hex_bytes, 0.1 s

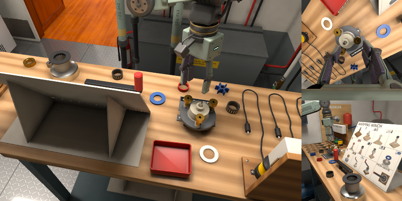R 135 433 432, 5 99 -14, -65 14 75, 55. Base. Camera 587, 1 77 64, 100 -2 0

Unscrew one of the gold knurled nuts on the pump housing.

80980F80D78C7F88DE8AB800800800
